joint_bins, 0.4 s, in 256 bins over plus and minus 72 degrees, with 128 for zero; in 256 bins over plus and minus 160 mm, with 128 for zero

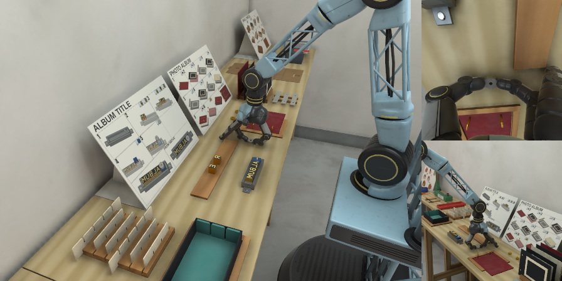R joints 12 11 4 129 -1 40 -6, 528 -70 5, 2 0 -100, 100 -3 2, 20, tips 0 -25 158, 30 114 166, 0 19 160, -30 114 166. Torso joints 300. Base. Camera 208 931 681, 38 -75 -54, -90 -44 0

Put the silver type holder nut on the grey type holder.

128 125 128 126 128 133 127 9 128 128 128 128 128 127 128 128 128 128 123 130 128 128 128 128
